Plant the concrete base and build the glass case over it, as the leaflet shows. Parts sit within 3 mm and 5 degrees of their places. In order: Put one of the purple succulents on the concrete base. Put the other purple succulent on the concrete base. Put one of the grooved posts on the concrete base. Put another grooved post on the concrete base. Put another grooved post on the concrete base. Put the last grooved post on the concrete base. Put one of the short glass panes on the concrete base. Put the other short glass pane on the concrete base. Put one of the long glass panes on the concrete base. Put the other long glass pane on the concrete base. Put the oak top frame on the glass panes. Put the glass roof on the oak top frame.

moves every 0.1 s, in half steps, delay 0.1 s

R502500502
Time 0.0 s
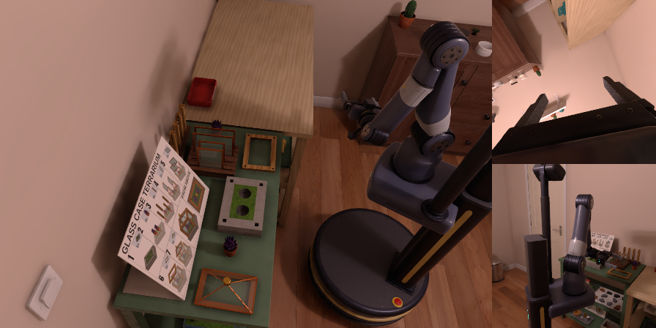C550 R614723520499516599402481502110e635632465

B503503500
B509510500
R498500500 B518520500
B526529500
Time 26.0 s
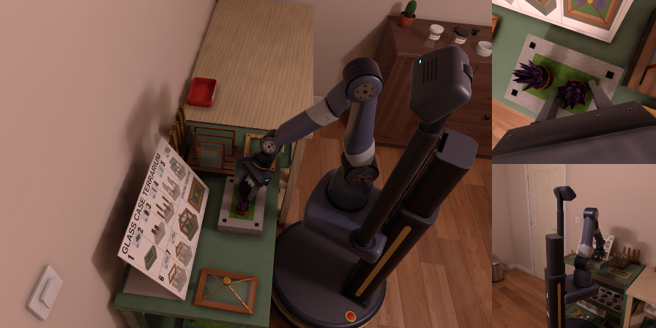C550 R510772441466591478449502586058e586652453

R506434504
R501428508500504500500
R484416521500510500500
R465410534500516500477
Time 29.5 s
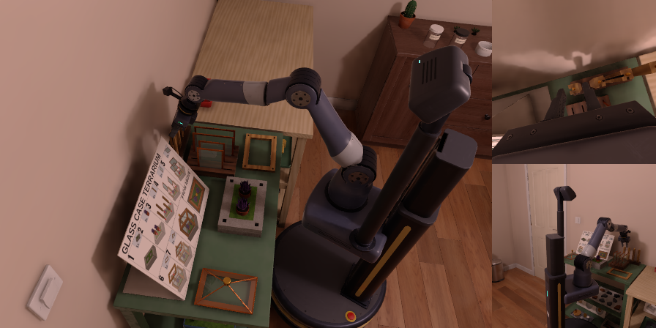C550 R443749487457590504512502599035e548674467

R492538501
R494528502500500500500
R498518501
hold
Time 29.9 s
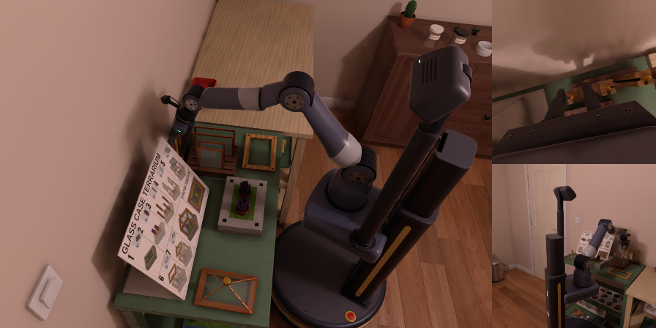C550 R440757488457590504512502599035e545677467

R503500501
hold
R503498501500500500465
hold
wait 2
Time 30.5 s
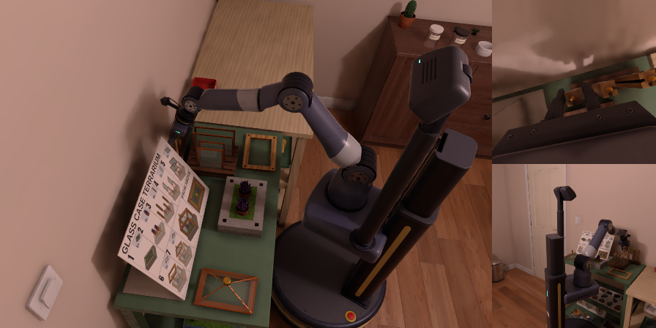C550 R440758488457590504512502599035e545677467

hold
hold
hold
hold
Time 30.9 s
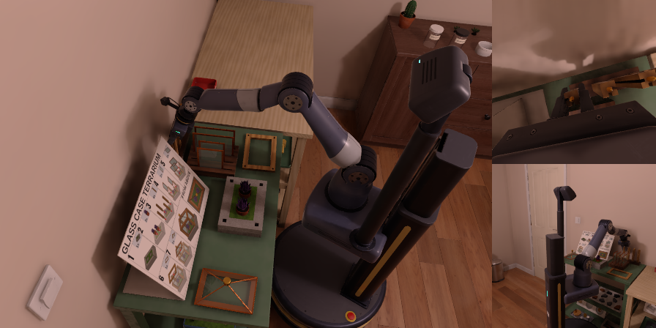C550 R440758488457590504512502599020e545677467

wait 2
R503480501
R503462501
R503452501
R504448501
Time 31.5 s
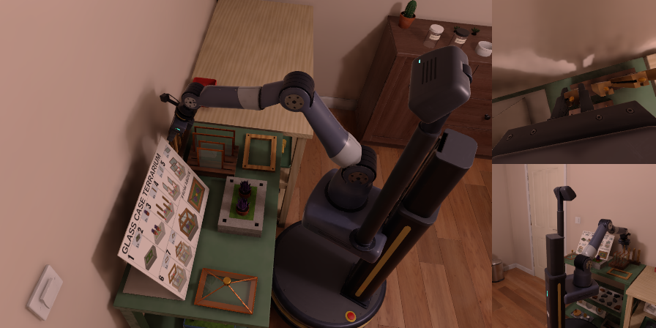C550 R440752488457590504512502599020e546676467

R509428497
R519408493
R536400481
R553408470
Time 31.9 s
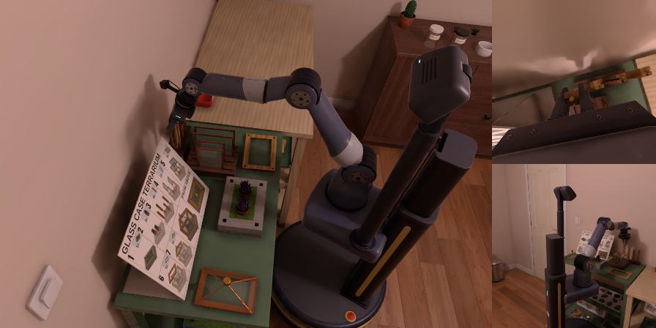C550 R444734486457590504512502599020e552670465

R574426459
R589448451
R597474444
R601494443
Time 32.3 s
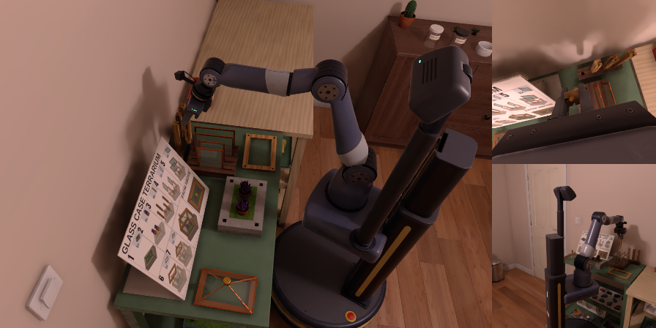C550 R462722476457590504512501599020e571658459

R599512444
R597528444
R591544446500502500500
R586554450
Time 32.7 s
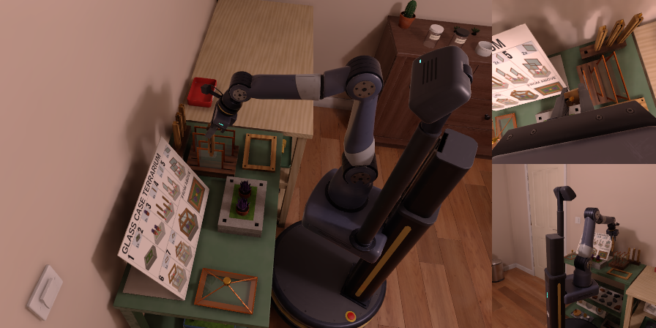C550 R482728464456590505513501599020e590652454

R574564457499500498500
R559566464
R541556477
R525538487
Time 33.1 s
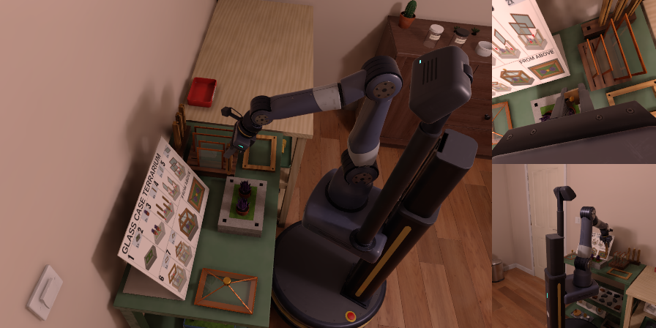C550 R495741456457590505513501599020e597650452

R511520494
R504506499
hold
hold
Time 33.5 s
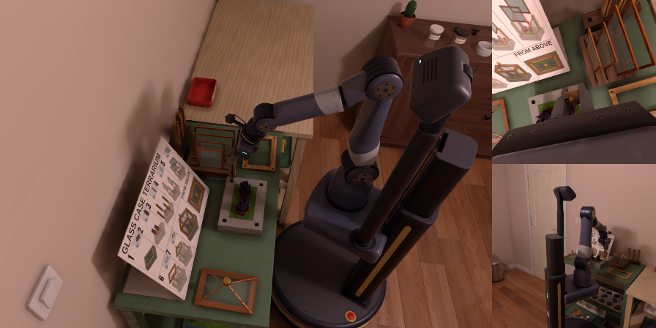C550 R496744455457590505513501599020e597650452

hold
hold
R501500502
R499500503
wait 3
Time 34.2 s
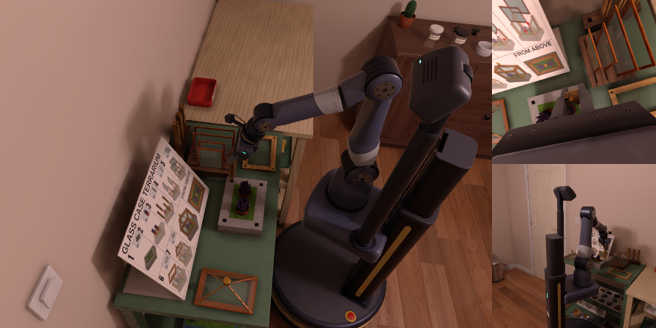C550 R496744455457590505513501599020e596650452

R501502502
R501506502
R501508502
R500508500499500498500
R500508500
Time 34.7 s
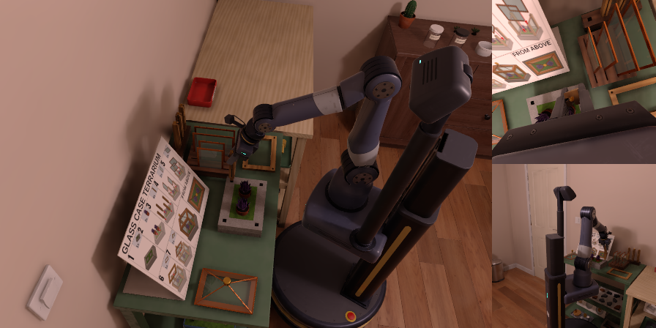C550 R496745455458590505513501599020e595651452

R500508500
R500510500
R501510502
R503508501
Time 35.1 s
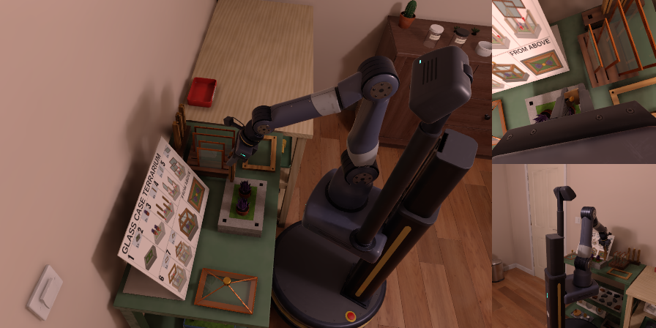C550 R496748455458591504513501599020e594651452

R503508501
R500510500
R500510500
R503508501
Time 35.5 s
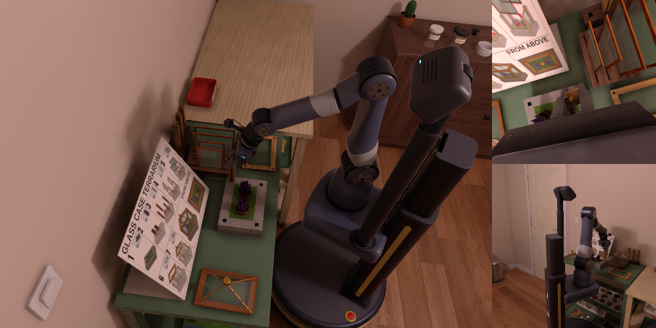C550 R496750455458591504513501599020e592651452

R503508501
R503510501
R500510500
R500506500
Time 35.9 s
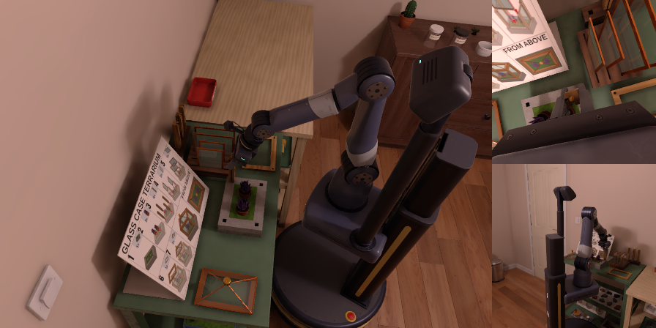C550 R496752455458591504513501599020e591651452

R501498502
hold
hold
hold
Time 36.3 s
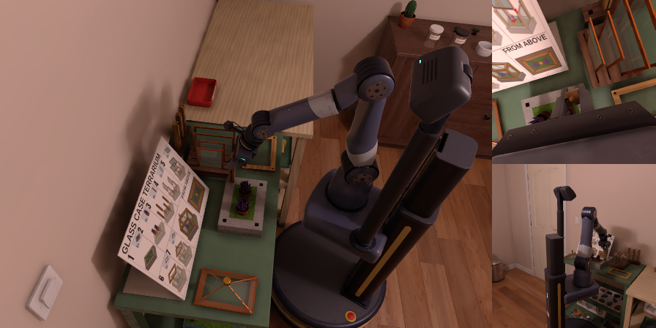C550 R496752455458591504513501599020e591651452

hold
hold
R502500499498500501515
hold
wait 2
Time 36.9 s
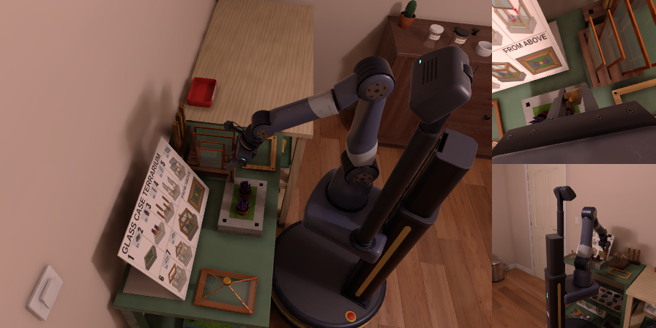C550 R496752455458591504513502599035e592651452

hold
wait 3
R503476501
R505454502
R509440501
